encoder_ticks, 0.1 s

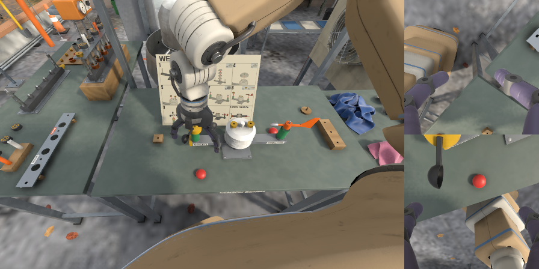R joints 122 7 -122 109 -53 23 -37, 340 -106 196, -3 2 -100, -68 -74 0, 119, tips 0 -68 147, 0 68 148. L joints 141 59 -133 117 -81 22 -19, 322 409 252, 0 0 -100, 94 34 0, 56, tips 0 37 146, 0 -36 146. Torso joints 599. Base. Camera 85 -25 599, 55 -22 -81, -37 -93 0
3437,2127,665,3283,1446,2311,1627,119,0,-68,147,0,68,148,3654,2714,534,3382,1125,2302,1832,56,0,37,146,0,-36,146,599,0,0,2048

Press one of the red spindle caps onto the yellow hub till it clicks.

3401,2120,654,3327,1454,2240,1646,104,0,-59,146,0,58,146,3654,2714,534,3382,1125,2302,1832,57,0,37,146,0,-36,146,599,0,0,2048
